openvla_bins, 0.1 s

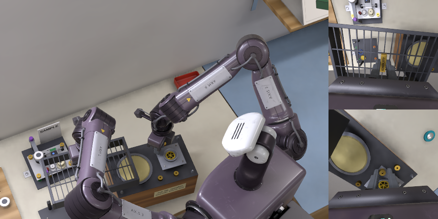R -18 133 1894, -6 57 82, 43 -72 54, 21. L -240 183 1758, -7 57 82, 94 -24 25, 14. Base. Camera 1802, 7 -57 -82

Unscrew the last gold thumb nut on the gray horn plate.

127 128 128 126 148 156 49 127 128 128 128 128 128 0 128 128 128
